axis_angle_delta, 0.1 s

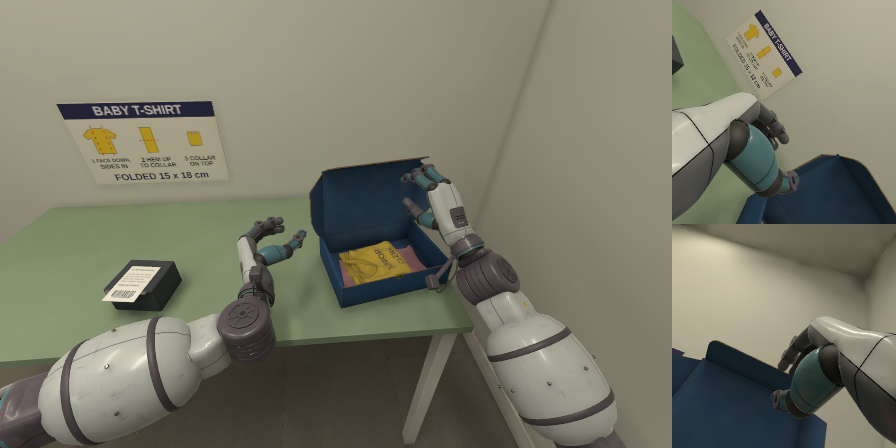R 818 -233 1052, 93 32 -18, 19 2 98, 34, tips 21 31 153, 30 85 154, 6 85 154. L 779 55 987, 76 -65 0, -65 -76 -1, 48, tips 22 -24 153, 30 -92 155, 6 -92 155. Base. Head -5 35. Camera 232 -7 1381, 82 -7 -57, -9 -100 0

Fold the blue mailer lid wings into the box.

right position: 0.1 -1.3 -0.3; rotation: 0.86 0.47 0.18 5.5; gripper: 4.5; thumb: 0.0 -0.6 0.0; index: 0.0 0.5 0.0; middle: 0.0 0.5 0.0
left position: 0.0 0.0 0.0; gripper: 4.3; thumb: 0.0 -0.4 0.0; index: 0.0 0.3 0.0; middle: 0.0 0.2 0.0
base: 0.0 0.0 0.0
